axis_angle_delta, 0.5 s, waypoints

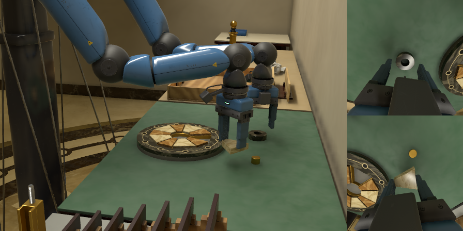R 557 -10 72, 1 0 -100, 85 -52 1, 58. L 585 217 49, 0 0 -100, -88 -47 0, 72. Base. Camera 807 -1057 487, -36 88 -31, 93 38 1

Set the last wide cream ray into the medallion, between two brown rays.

right position: -8.5 6.6 -0.1; rotation: 0.00 0.01 1.00 23.4; gripper: 4.6
base: 0.0 0.0 0.0
